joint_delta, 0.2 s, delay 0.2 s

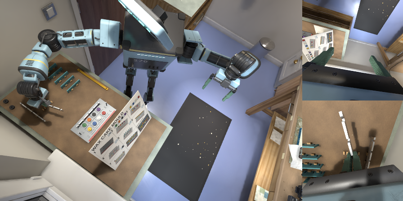R joints 65 83 -45 85 -94 89 -74, 412 -611 950, 1 0 -100, 96 -28 0, 6. L joints 126 62 -54 109 -72 115 -156, 402 325 1279, 29 -17 -94, 51 86 0, 110. Torso joints 455. Base. Camera 782 -131 1974, -40 16 -90, -1 98 18

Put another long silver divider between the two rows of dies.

R569481436604491512445494 L505498502498501503501500 T498 B500500500
